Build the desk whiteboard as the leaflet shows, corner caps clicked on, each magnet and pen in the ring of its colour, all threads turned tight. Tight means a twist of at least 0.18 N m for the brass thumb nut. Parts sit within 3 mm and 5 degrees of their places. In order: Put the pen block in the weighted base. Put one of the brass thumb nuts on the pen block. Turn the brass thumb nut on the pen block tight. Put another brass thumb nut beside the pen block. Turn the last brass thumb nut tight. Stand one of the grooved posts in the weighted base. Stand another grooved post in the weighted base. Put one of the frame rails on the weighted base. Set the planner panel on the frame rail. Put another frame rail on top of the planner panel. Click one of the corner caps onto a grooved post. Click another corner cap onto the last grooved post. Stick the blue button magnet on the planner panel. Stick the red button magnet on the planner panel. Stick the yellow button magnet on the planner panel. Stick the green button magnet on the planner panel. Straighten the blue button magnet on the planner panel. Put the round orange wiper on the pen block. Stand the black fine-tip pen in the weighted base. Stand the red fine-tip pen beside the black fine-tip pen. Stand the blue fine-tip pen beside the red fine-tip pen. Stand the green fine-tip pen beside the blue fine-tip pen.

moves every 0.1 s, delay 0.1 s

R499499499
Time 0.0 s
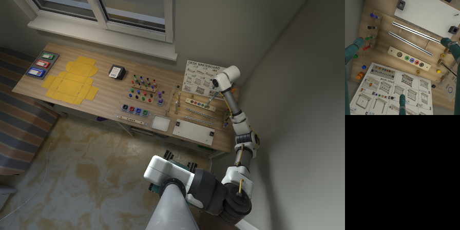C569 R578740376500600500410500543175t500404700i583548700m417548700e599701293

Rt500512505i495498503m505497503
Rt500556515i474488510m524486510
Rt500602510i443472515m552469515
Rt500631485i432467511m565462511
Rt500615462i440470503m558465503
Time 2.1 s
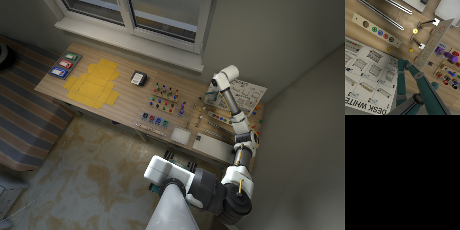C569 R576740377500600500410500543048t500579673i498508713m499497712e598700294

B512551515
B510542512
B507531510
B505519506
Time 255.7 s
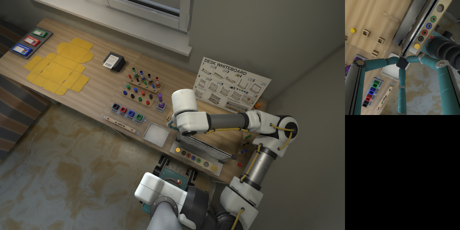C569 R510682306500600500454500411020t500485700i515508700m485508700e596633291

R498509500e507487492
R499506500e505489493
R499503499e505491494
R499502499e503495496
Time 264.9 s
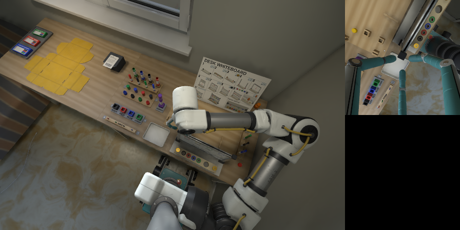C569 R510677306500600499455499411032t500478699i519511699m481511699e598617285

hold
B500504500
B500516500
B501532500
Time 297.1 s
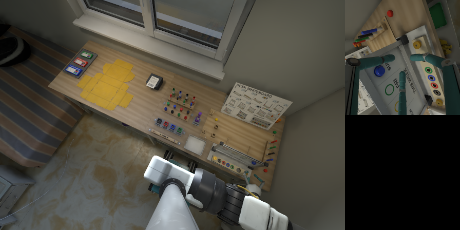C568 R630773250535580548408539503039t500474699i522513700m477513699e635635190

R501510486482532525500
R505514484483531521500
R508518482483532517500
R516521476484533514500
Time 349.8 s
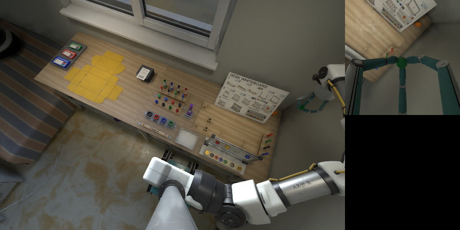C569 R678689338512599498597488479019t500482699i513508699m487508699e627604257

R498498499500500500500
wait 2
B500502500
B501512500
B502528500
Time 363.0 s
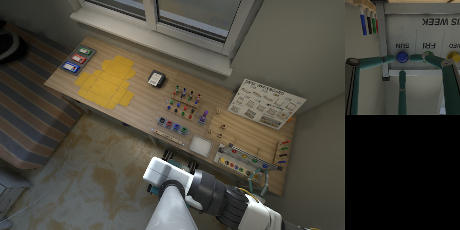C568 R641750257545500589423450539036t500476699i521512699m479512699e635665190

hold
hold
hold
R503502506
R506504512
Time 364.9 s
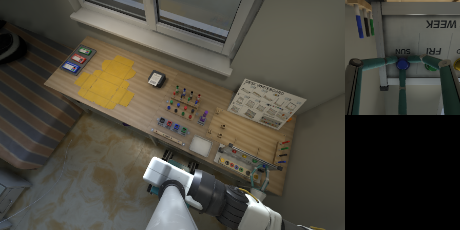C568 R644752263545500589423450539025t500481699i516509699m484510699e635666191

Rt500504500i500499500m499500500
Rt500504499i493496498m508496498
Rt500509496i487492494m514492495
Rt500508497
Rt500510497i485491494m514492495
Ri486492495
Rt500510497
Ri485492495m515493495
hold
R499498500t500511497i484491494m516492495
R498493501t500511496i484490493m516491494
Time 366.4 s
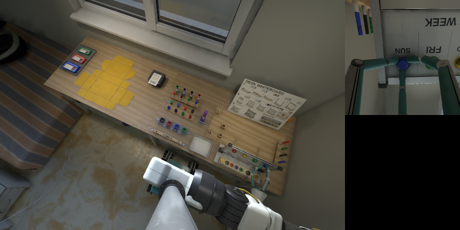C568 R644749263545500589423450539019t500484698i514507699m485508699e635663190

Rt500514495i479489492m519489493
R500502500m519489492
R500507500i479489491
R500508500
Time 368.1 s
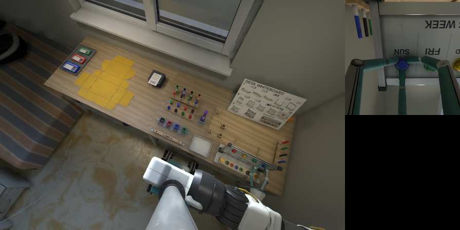C568 R643752263545500589423450539019t500484698i513507699m485508699e635666191

hold
hold
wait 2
R499496499
R500494499
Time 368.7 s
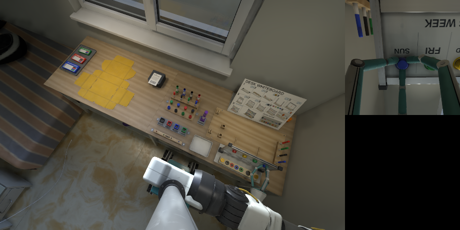C568 R644751263545500589423450539019t500484698i513507699m485508699e635665191

R500493499
R500494500
R499496500
hold
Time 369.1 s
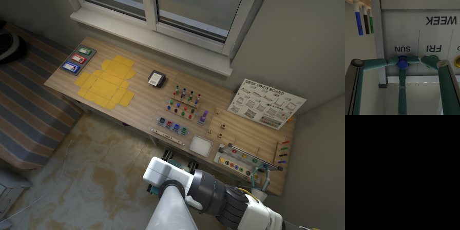C568 R644749263545500589423450539019t500484698i514507699m485508699e635663190

R498500500
R498502500
hold
hold
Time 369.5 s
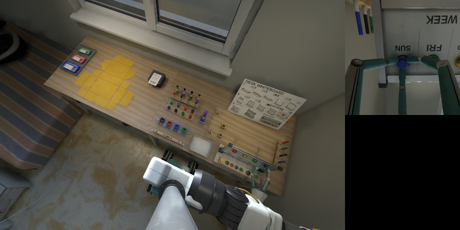C568 R644749263545500589423450539019t500484698i513507699m485508699e635663190

hold
R498500500
R498501501
hold
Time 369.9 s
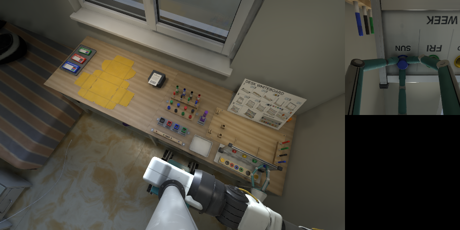C568 R644750263545500589423450539019t500484698i513507699m485508699e635664190

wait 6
R499500500t500507498i490494497m510494497
Rt500500499i500500501m500500501
Rt500499500i501500500m499500500
Rt500498500i501500499m499501499
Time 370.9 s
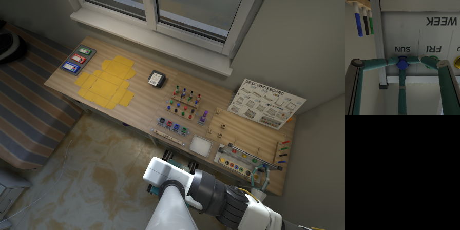C568 R644750263545500589423450539021t500484698i514508699m484509700e635665191

Rt500498500i502501499m499501499
Rt500497500i502501500m499501500
Ri503502500m498501500
hold
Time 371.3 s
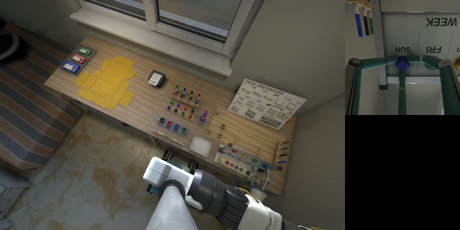C568 R644751263545500589423450539027t500481698i516509699m482510699e635665191

Rt500498500i503502500
Rt500498501i503502500m499501500
Rt500497501
R498498499
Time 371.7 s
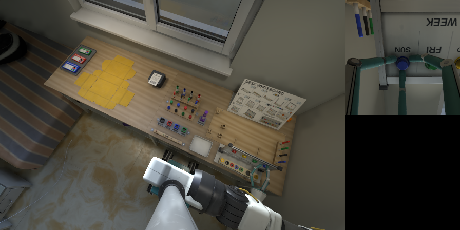C568 R644751263545500589423450539033t500478699i520512699m480511699e635665191

R496498494
R492499486
R486497482500500499500
R481495484499500497500
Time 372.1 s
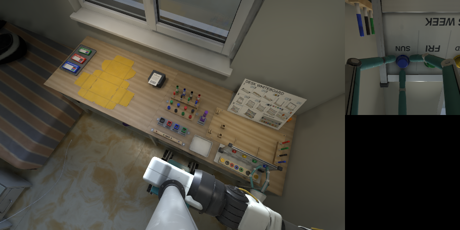C568 R642750260545500589423450539034t500477699i520512699m480511699e635665190

R471487493498500496500
R459479502498500495500
R447470511498500496500
R440463520499500496500
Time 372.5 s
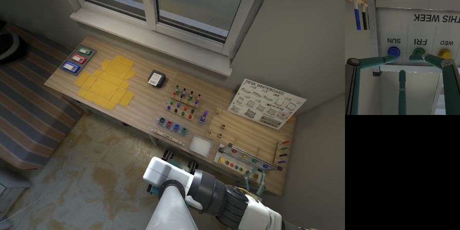C568 R630745259545500589420455540034t500477699i520512699m480511699e634664189

R441458530499500497500
R445455539499500497500
R454454549499499497500
R465454557499499497500
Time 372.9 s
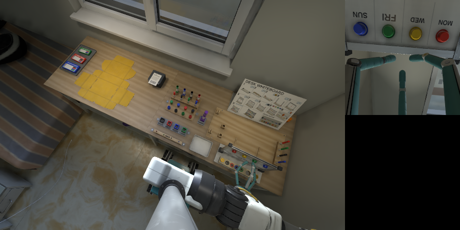C568 R613732269546500589420458542034t500477699i520512699m480511699e635664189

R480456563
R494459568499499498500
R507462570499499498500
R517465571498499498500
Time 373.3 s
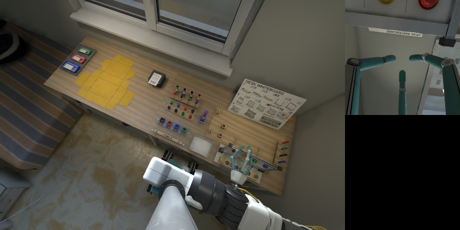C568 R607718290546500589418460542034t500477699i520512699m480511699e636665191

R524468570497500499500
R530471569496500499500
R534473568494500500500
R539475567492500500500
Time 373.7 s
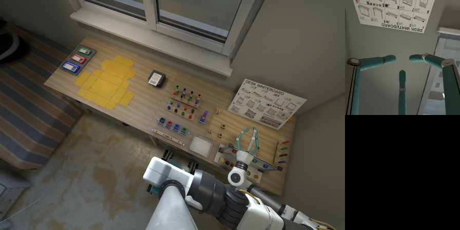C568 R616708314546503589418463543034t500477699i520512699m480511699e637663194

R542476566490500501500
R545477565488500501500e506494516
R548478563486500502500e507493519
R550479561483500503500e507496524
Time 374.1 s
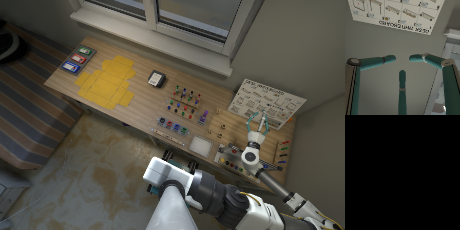C568 R630701337545514588418468547034t500477699i520512699m480511699e639663199

R549481556480500504500e507497528
R546482550478500505500e508495530
R544484543476500505500e508492536
R541487538474499505500
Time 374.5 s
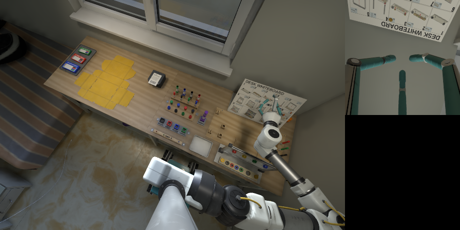C568 R647696355544535583419476553034t500477699i520512699m480511699e641662209

R541489535472498506500
R542491534469497507500
R542492532468496508500
R540494529467495508500
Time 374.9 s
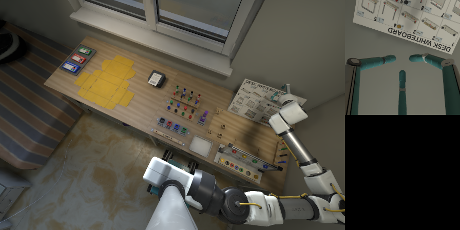C568 R662694367539563567419489557034t500477699i520512699m480511699e644657225

R538495525470494508500
R535496521473494508500
R533498518478494507500
R532499515482494505500
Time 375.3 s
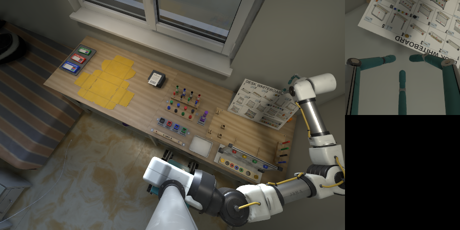C569 R675695374527586544415500553034t500477699i520512699m480511699e642649249

R529500511486495503500
R523500507491497501500
R515500504495498500500
R508500501
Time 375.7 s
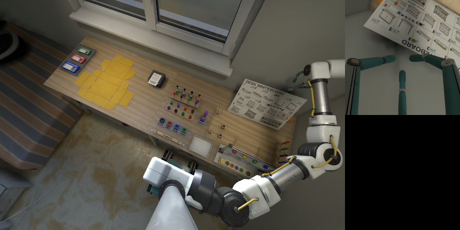C569 R685695376521593531412504548034t500477699i520512699m480511699e635644268

hold
hold
hold
R498498499
hold
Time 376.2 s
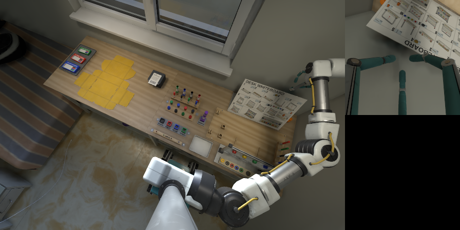C569 R686696377521593530412504547034t500477699i520512699m480511699e634644271

hold
hold
R497497499
hold
R498498498
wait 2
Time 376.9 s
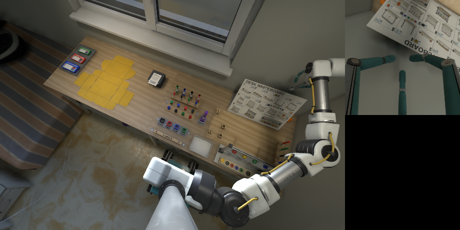C569 R686696377521593530412504547034t500477699i520512699m480511699e634644271

hold
B500493500
B500480500
B500465500
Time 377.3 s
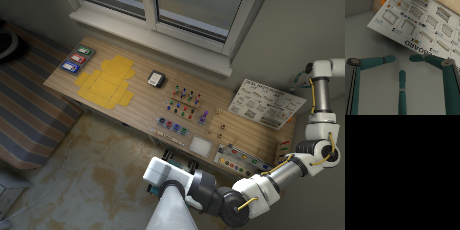C569 R687695376521593530412505547034t500477699i520512699m480511699e635644270

B499453501
R507502495 B499445501
R505501496500500501500 B499443500
B500446500
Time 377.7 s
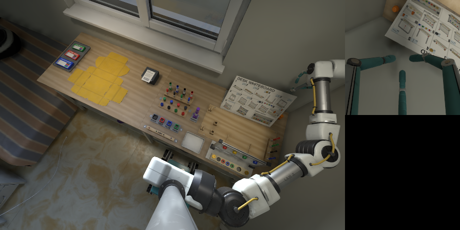C569 R689696375521593530412504548034t500477699i520512699m480511699e636644270

B500454500
B500465500
B499479500
hold
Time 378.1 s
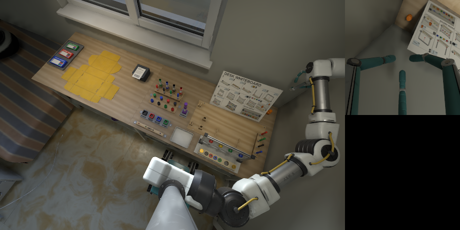C568 R684696378520593530412504547034t500477699i520512699m480511699e629644274

hold
hold
hold
hold
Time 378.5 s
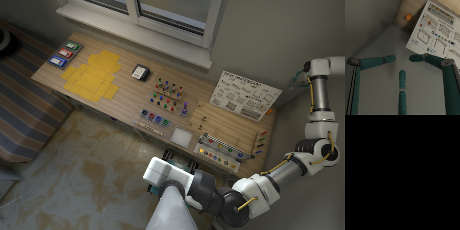C569 R684695378521593530412505547034t500477699i520512699m480511699e633644272

hold
hold
hold
hold
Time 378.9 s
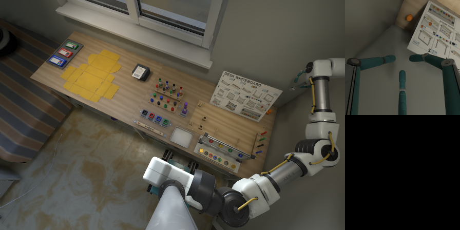C569 R686696377521593530412504548034t500477699i520512699m480511699e633644272

hold
R497498499 B500500500
R498501499
R498509499e498525507
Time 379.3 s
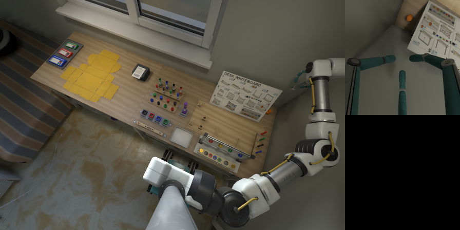C569 R686695377521593530412504547034t500477699i520512699m480511699e633644272

R499519499e497544510
R498530499e497557512
R499534500e496556511
R498528499e497546509
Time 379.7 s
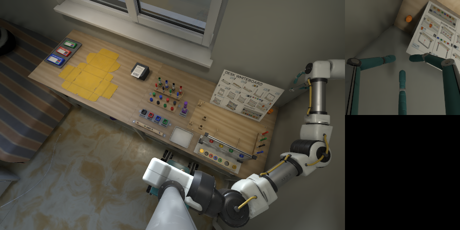C569 R686697375520593530412504547034t500477699i520512699m480511699e632649272

R498522499e497538508
R498519499e498533508
R498519499e497534509
R498517499e497533509
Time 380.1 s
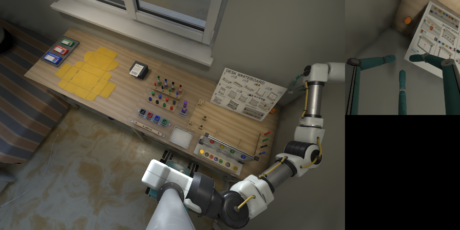C569 R685698373521593530412504547034t500477699i520512699m480511699e631656271

Re497529510
hold
hold
hold
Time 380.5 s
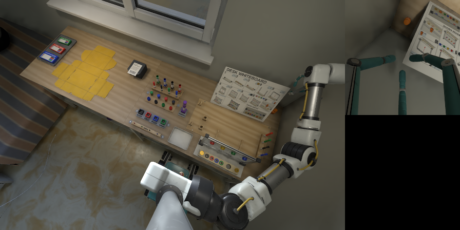C569 R683696370521593530412504547034t500477699i520512699m480511699e629660270

R498498498
hold
hold
R502505496t500501500i499499500m502499500
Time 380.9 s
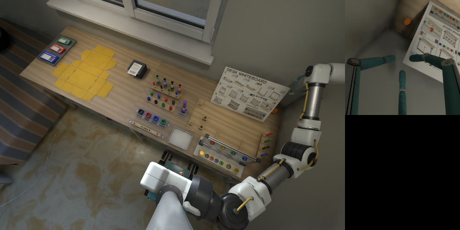C569 R683695370521593530412504547034t500477699i520512699m480511699e629660271

R507513493t500506498i493495498m508495498
R513525489t500501500i499499500m501500500
R517535487t500504499i495497499m505497499
R517542488t500498502i503502502m496502502
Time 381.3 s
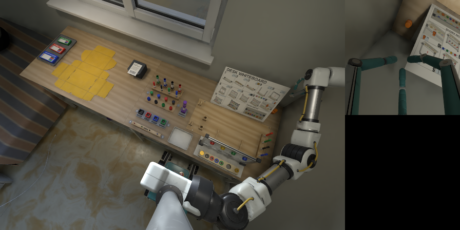C569 R686701367521593530412504547026t500480698i517509698m484509698e630662269

R514547490
R510549493
R506549495t500499500m499501500
R502547496
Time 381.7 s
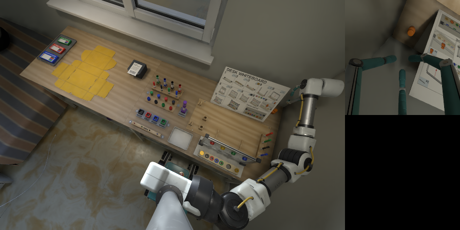C569 R692717364521593530412504547030t500478700i519511700m481510700e630669265

R500544497
R499541498
R499539498
R499537498
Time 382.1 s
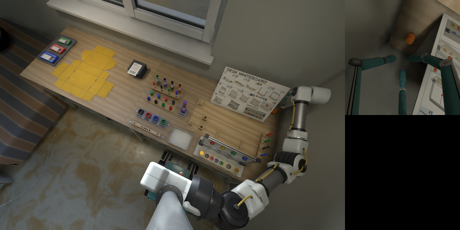C569 R692735364521593530412504547031t500478700i519511700m481511700e629677264

R499536496500501500500
R499533497
R498532497
R498528498
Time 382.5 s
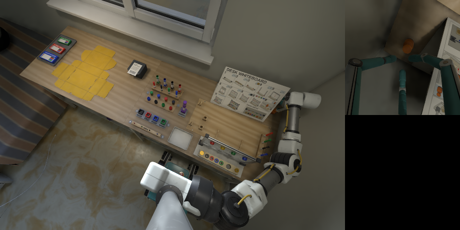C569 R693746363521593529412504548031t500478700i519511700m481511700e628681263

R497524498
R498517499
R498512499
R498506499
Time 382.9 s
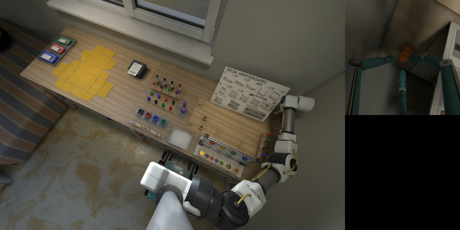C569 R692754363521593530412504548031t500478700i519511700m481511700e626684264

hold
hold
hold
R499503499
R499508499
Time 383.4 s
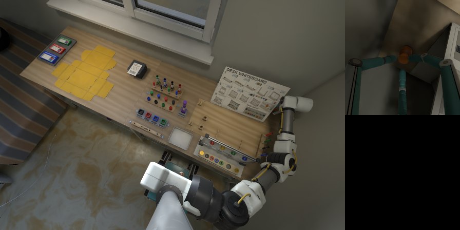C569 R692756363521593530412504548031t500478700i519511700m481511700e625685264

R499511500
R498510501
R499508502
R499507502
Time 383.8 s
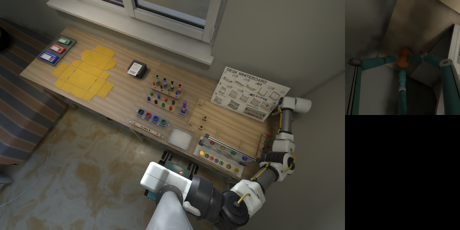C569 R693759363521593529412504548031t500478700i519511700m481511700e624686266

R499506501
R498505500
R498504499
hold
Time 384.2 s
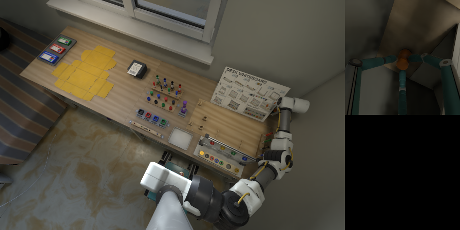C569 R693762364521593530412504548031t500478700i519511700m481511700e623686268

R498501498
hold
hold
hold
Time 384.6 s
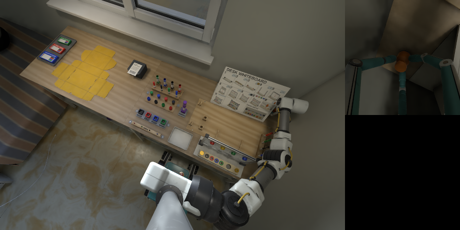C569 R693763364521593530412504548031t500478700i519511700m481511700e623687268

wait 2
Rt500505500i495497500m505497500
hold
Rt500505500i495497500m505497500
Rt500503499i496498499m504498499
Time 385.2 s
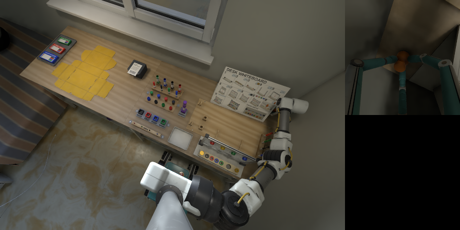C569 R693763364521593530412504548025t500481700i516509700m484509700e623687268

Rt500509496i489493495m512493495
Rt500515495i481489492m519489492
R498495499t500516494i481489492m520487491
R498491499i483490493m518487492
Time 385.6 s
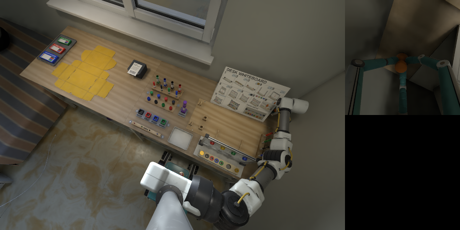C569 R693763364521593530412504548017t500484698i512507698m488509699e623687268

R498484499i487493495m518486492
R498475499m517486492
R498468499m517485492
R498463499
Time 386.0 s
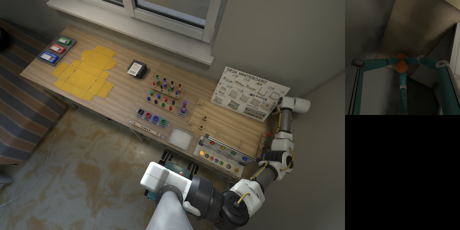C569 R693758364521593530412504548015t500485698i509506697m488509699e625685266

R497460499
R497458499t500513496m517484492
R497455499
R498453499
